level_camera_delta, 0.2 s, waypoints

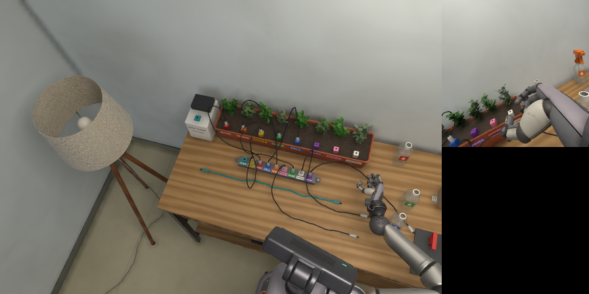R 344 1399 530, -53 33 78, 83 0 56, 15, tips 14 20 90, 14 59 91, 6 37 63, -8 34 56. Base. Camera 2460, -13 89 45, 99 15 0

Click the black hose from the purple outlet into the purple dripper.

R508498503494500497500t500500500i500500500m500500500r500500499 B500500500
